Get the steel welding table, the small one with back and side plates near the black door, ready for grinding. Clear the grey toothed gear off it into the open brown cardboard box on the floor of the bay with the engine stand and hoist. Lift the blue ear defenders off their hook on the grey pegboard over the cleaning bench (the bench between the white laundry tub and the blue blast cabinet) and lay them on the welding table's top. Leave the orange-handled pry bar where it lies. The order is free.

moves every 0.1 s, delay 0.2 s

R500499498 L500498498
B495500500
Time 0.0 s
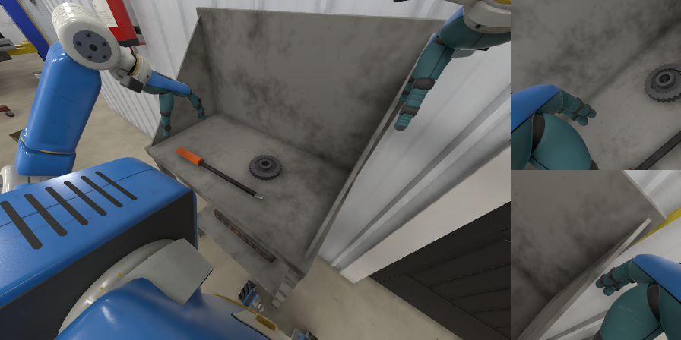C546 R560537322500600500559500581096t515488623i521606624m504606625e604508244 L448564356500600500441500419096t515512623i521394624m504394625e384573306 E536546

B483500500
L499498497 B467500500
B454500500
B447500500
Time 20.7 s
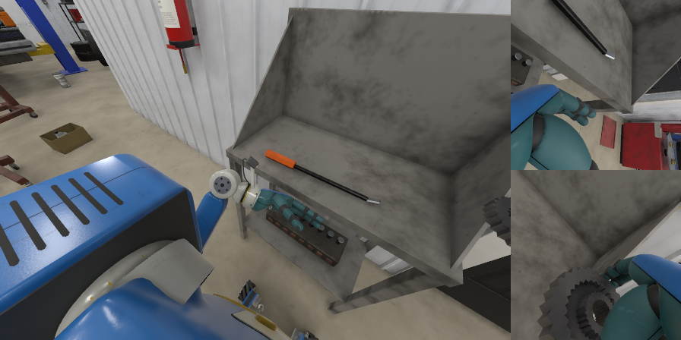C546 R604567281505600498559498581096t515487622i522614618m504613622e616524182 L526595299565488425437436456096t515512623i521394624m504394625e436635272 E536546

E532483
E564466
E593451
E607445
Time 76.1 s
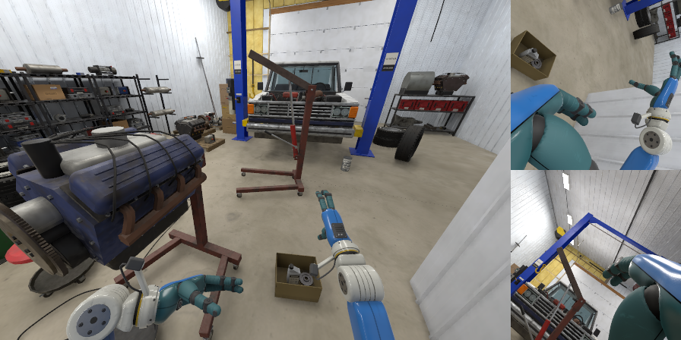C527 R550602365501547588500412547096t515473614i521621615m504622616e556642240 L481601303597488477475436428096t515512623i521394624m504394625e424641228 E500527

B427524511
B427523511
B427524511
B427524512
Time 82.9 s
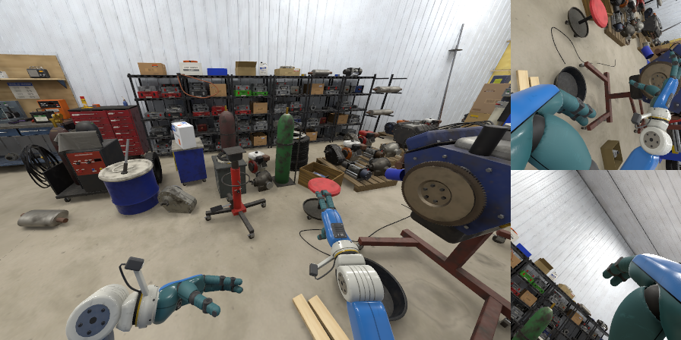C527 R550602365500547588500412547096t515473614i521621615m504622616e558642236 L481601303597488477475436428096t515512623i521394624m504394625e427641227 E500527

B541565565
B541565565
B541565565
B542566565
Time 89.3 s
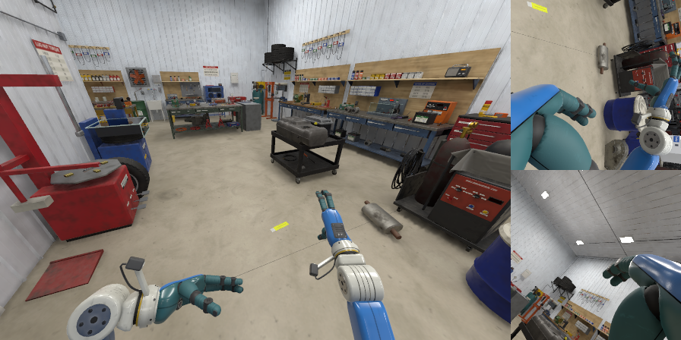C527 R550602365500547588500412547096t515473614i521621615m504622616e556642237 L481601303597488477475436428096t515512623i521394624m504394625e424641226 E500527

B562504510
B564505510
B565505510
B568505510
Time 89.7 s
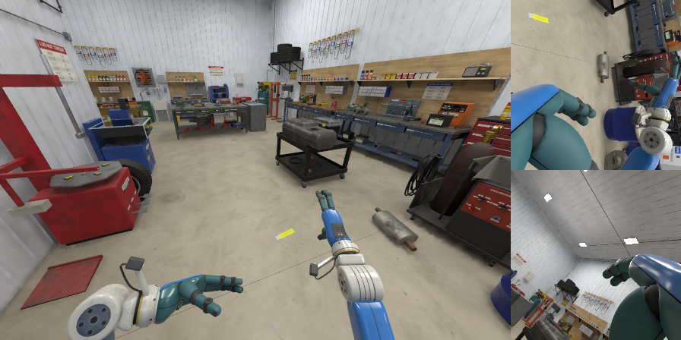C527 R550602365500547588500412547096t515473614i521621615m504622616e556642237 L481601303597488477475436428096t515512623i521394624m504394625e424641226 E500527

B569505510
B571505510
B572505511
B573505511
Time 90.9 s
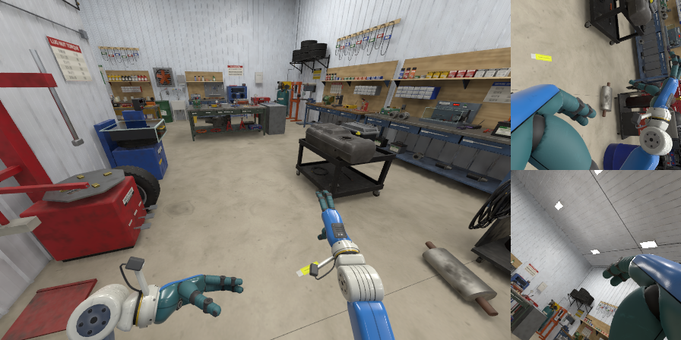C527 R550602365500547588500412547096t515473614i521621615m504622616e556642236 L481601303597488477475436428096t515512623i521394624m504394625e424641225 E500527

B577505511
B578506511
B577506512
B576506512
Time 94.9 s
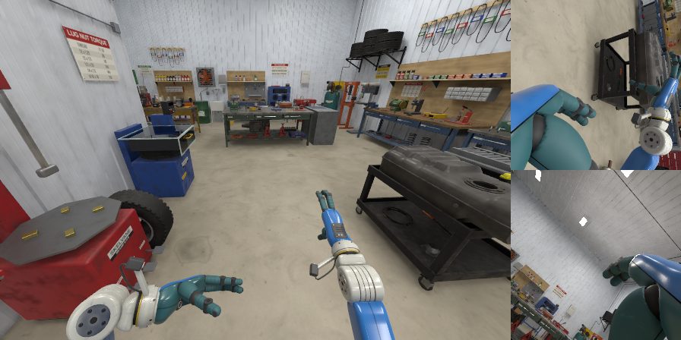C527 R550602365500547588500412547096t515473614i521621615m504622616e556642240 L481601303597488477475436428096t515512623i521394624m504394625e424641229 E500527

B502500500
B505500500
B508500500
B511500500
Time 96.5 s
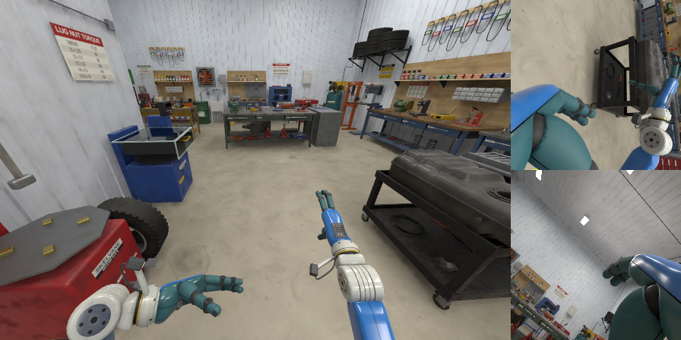C527 R550602365500547588500412547096t515473614i521621615m504622616e556642238 L481601303597488477475436428096t515512623i521394624m504394625e424641227 E500527

B552499501
B555499501
B557499501
B559498501
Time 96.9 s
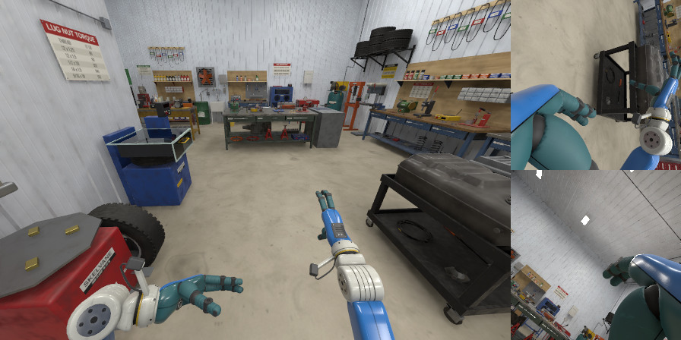C527 R550602365500547588500412547096t515473614i521621615m504622616e556642238 L481601303597488477475436428096t515512623i521394624m504394625e424641226 E500527

B561498501
B563499501
B565499501
B566499501
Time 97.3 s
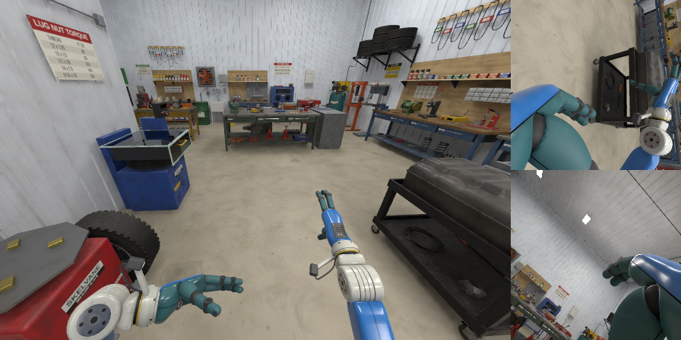C527 R550602365500547588500412547096t515473614i521621615m504622616e556642237 L481601303597488477475436428096t515512623i521394624m504394625e424641225 E500527

B569498501
B570498501
B572498502
B573499502
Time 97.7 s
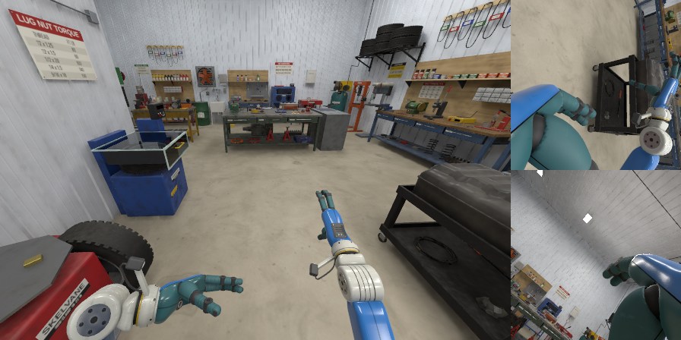C527 R550602365501547588500412547096t515473614i521621615m504622616e556642236 L481601303597488477475436428096t515512623i521394624m504394625e424641225 E500527

B574499501
B575499501
B576498501
B577498502
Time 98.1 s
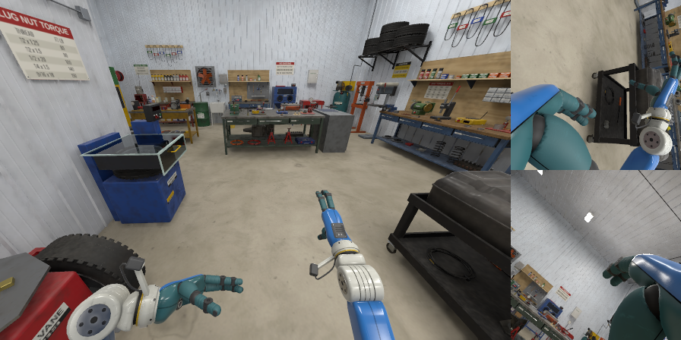C527 R550602365500547588500412547096t515473614i521621615m504622616e556642236 L481601303597488477475436428096t515512623i521394624m504394625e424641225 E500527

B576498502
B578499501
B578499501
B578499502
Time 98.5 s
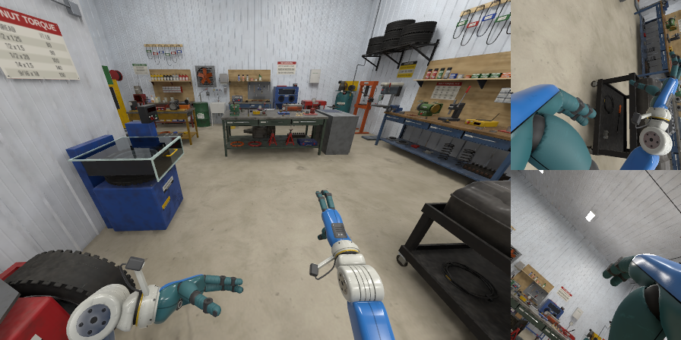C527 R550602365500547588500412547096t515473614i521621615m504622616e556642236 L481601303597488477475436428096t515512623i521394624m504394625e424641224 E500527

B577498502
B578498501
B577498501
B577498501
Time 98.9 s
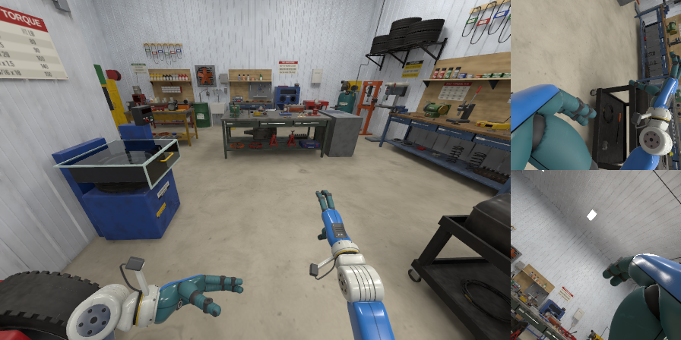C527 R550602365501547588500412547096t515473614i521621615m504622616e556642236 L481601303597488477475436428096t515512623i521394624m504394625e424641224 E500527

B576498502
B575499502
B574499501
B572499501
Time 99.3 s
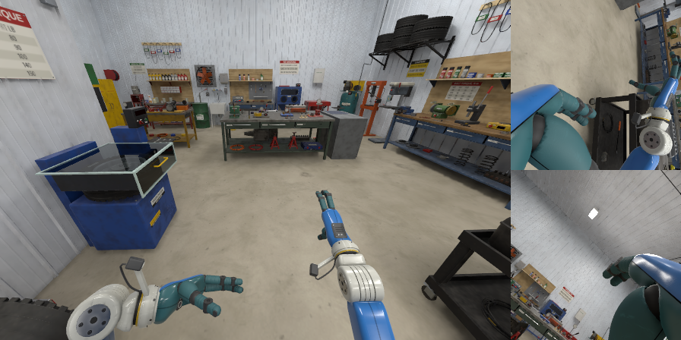C527 R550602365500547588500412547096t515473614i521621615m504622616e556642236 L481601303597488477475436428096t515512623i521394624m504394625e424641224 E500527

B572498502
B570498502
B569498501
B566499501
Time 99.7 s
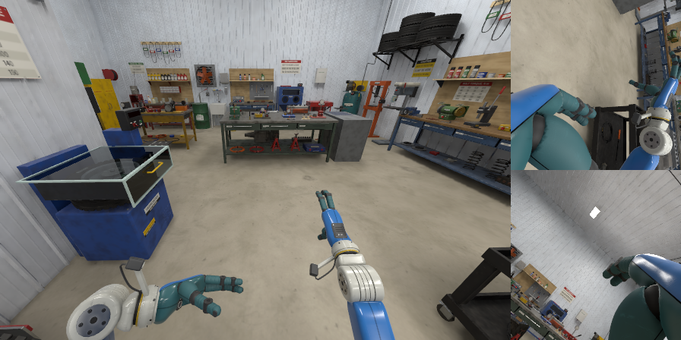C527 R550602365501547588500412547096t515473614i521621615m504622616e556642236 L481601303597488477475436428096t515512623i521394624m504394625e424641224 E500527

B566499501
B564499501
B561499501
B558499501
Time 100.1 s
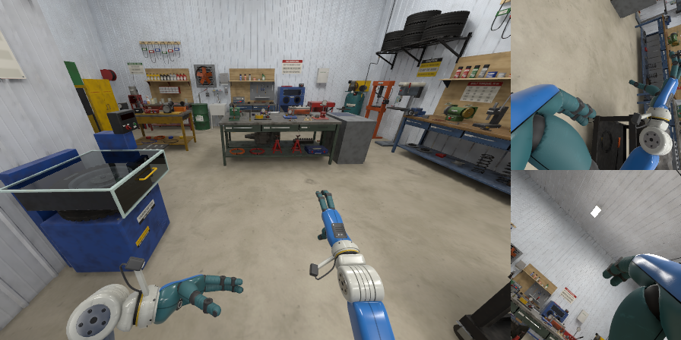C527 R550602365500547588500412547096t515473614i521621615m504622616e556642237 L481601303597488477475436428096t515512623i521394624m504394625e424641225 E500527

B556499501
B554499501
B552499501
B549498501
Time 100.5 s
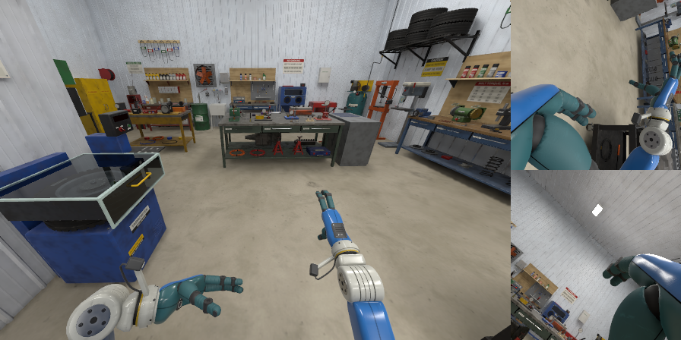C527 R550602365500547588500412547096t515473614i521621615m504622616e556642237 L481601303597488477475436428096t515512623i521394624m504394625e424641225 E500527

B546499501
B543499501
B541499501
B538499501
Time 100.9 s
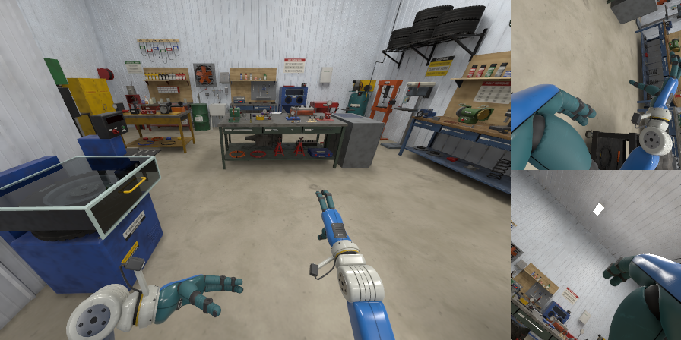C527 R550602365500547588500412547096t515473614i521621615m504622616e556642237 L481601303597488477475436428096t515512623i521394624m504394625e424641225 E500527

B535500501
B531499500
B528499500
B524499500
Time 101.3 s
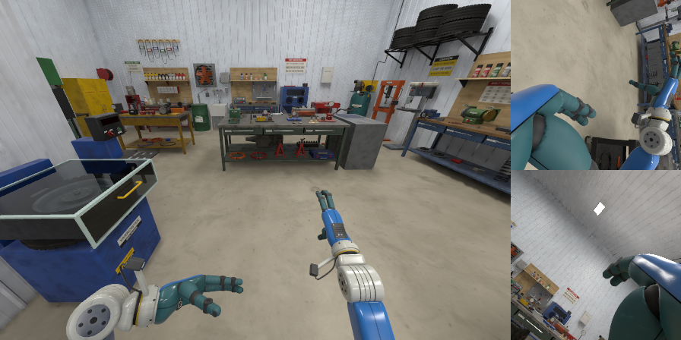C527 R550602365500547588500412547096t515473614i521621615m504622616e556642238 L481601303597488477475436428096t515512623i521394624m504394625e424641226 E500527

B521500501
B518500501
B515500500
B511500500
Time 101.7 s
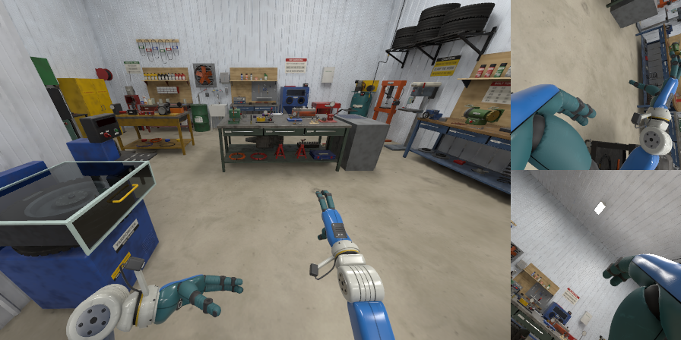C527 R550602365500547588500412547096t515473614i521621615m504622616e556642239 L481601303597488477475436428096t515512623i521394624m504394625e424641227 E500527

B508500500
B505500500
hold
hold
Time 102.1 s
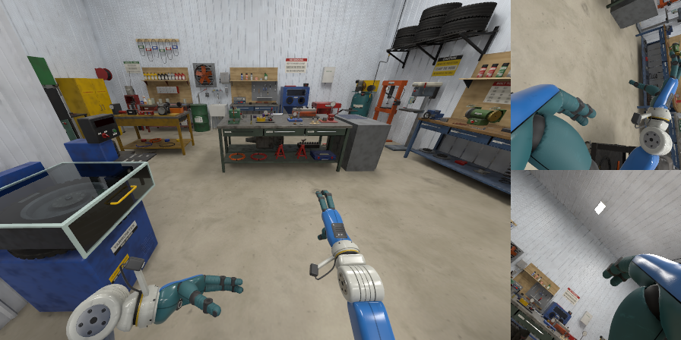C527 R550602365500547588500412547096t515473614i521621615m504622616e556642239 L481601303597488477475436428096t515512623i521394624m504394625e424641228 E500527

hold
B501500500
B502500500
B505500500
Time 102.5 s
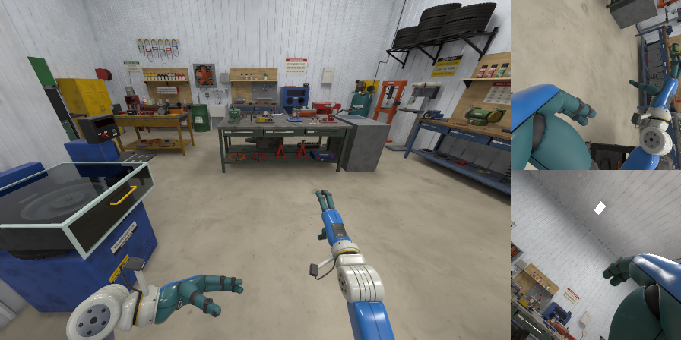C527 R550602365500547588500412547096t515473614i521621615m504622616e556642240 L481601303597488477475436428096t515512623i521394624m504394625e424641229 E500527

B509501501
B513501501
B516501501
B519502501
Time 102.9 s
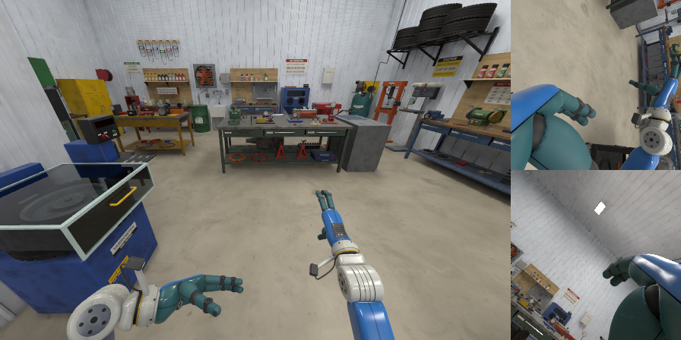C527 R550602365500547588500412547096t515473614i521621615m504622616e556642240 L481601303597488477475436428096t515512623i521394624m504394625e424641229 E500527

B523502501
B526502501
B529502501
B532503501
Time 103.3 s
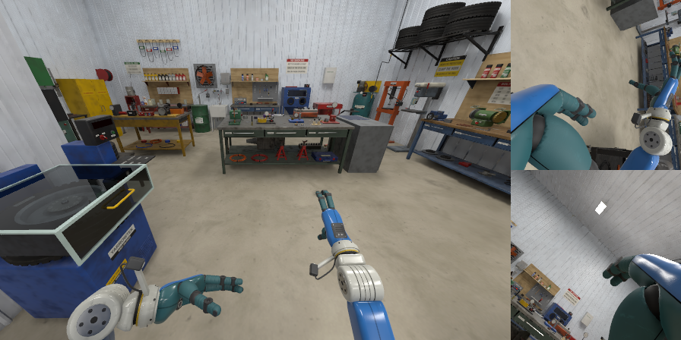C527 R550602365500547588500412547096t515473614i521621615m504622616e556642239 L481601303597488477475436428096t515512623i521394624m504394625e424641228 E500527

B535503502
B538503502
B542503502
B544504502
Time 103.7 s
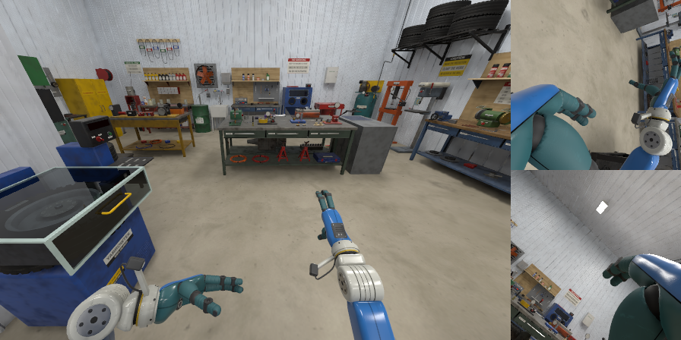C527 R550602365500547588500412547096t515473614i521621615m504622616e556642238 L481601303597488477475436428096t515512623i521394624m504394625e424641227 E500527

B546504502
B550504502
B552504503
B555505503
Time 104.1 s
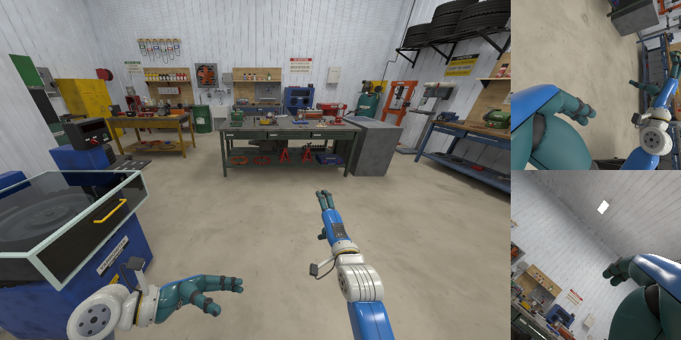C527 R550602365500547588500412547096t515473614i521621615m504622616e556642238 L481601303597488477475436428096t515512623i521394624m504394625e424641226 E500527

B557505503
B560505503
B562505503
B563505503
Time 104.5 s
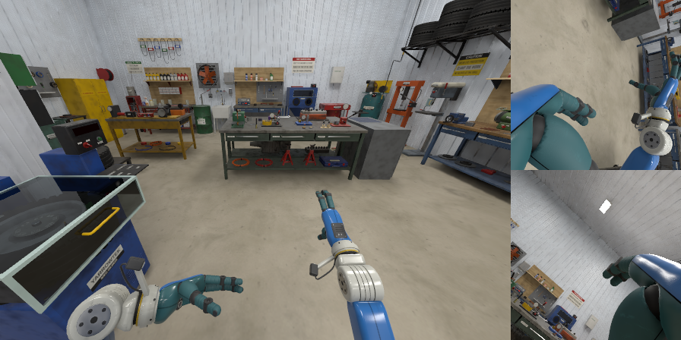C527 R550602365500547588500412547096t515473614i521621615m504622616e556642237 L481601303597488477475436428096t515512623i521394624m504394625e424641226 E500527

B565505503
B567505503
B569505503
B570506503
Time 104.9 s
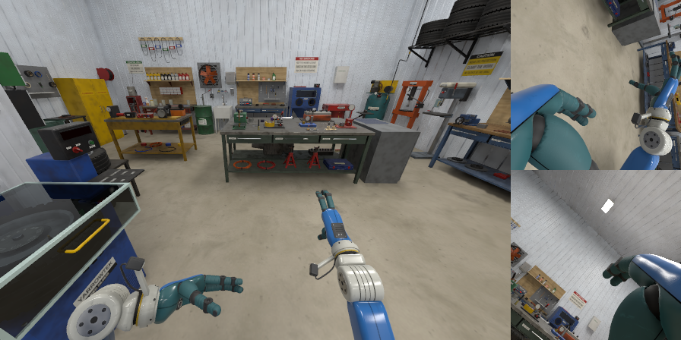C527 R550602365500547588500412547096t515473614i521621615m504622616e556642237 L481601303597488477475436428096t515512623i521394624m504394625e424641225 E500527

B571506504
B573506504
B574506504
B575507503
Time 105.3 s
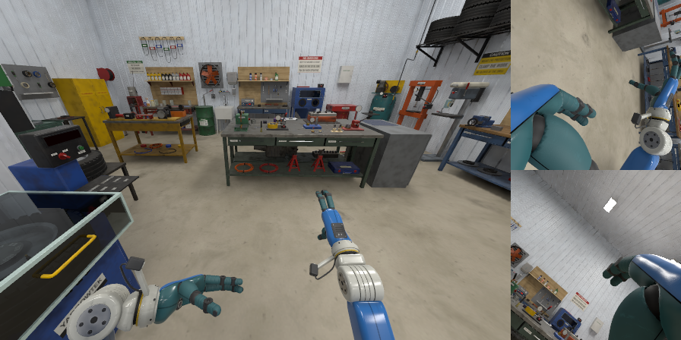C527 R550602365500547588500412547096t515473614i521621615m504622616e556642236 L481601303597488477475436428096t515512623i521394624m504394625e424641225 E500527

B575506503
B576506504
B578506504
B577507504
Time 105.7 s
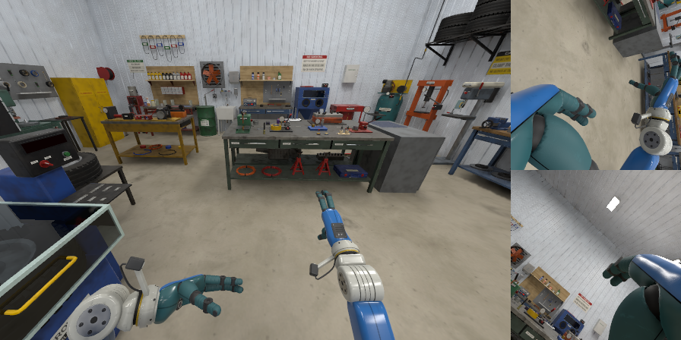C527 R550602365501547588500412547096t515473614i521621615m504622616e556642236 L481601303597488477475436428096t515512623i521394624m504394625e424641224 E500527

B577507504
B578506504
B577506504
B577506503
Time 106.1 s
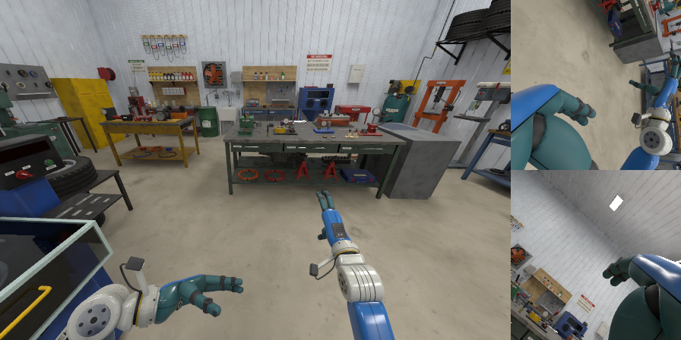C527 R550602365500547588500412547096t515473614i521621615m504622616e556642236 L481601303597488477475436428096t515512623i521394624m504394625e424641224 E500527

B578507503
B576506504
B574506504
B575506504
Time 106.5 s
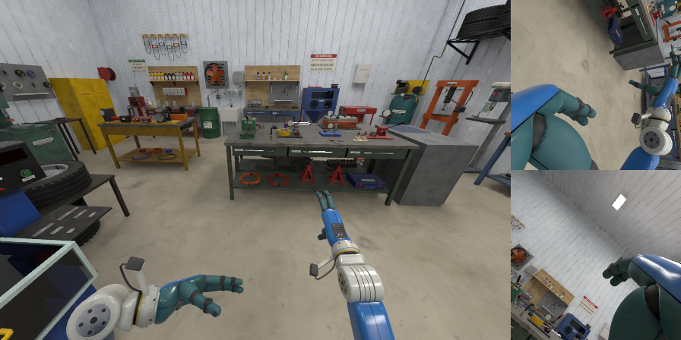C527 R550602365500547588500412547096t515473614i521621615m504622616e556642236 L481601303597488477475436428096t515512623i521394624m504394625e424641225 E500527

B574506503
B573506503
B571506504
B569506504
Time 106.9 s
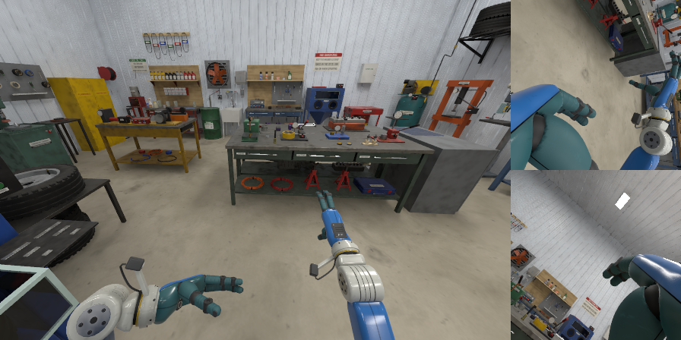C527 R550602365500547588500412547096t515473614i521621615m504622616e556642236 L481601303597488477475436428096t515512623i521394624m504394625e424641225 E500527

B569506503
B567506503
B565505503
B564505503
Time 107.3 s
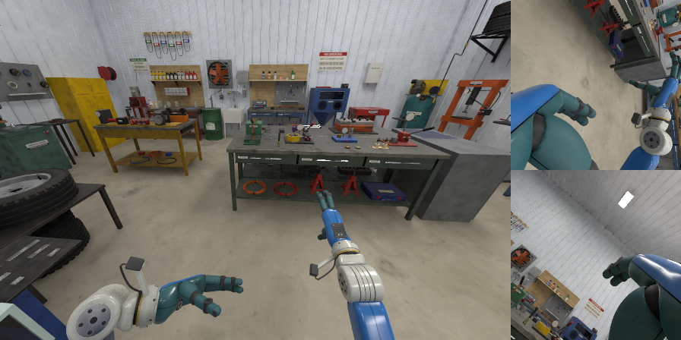C527 R550602365500547588500412547096t515473614i521621615m504622616e556642236 L481601303597488477475436428096t515512623i521394624m504394625e424641225 E500527

B561505503
B558505503
B556504503
B554504503
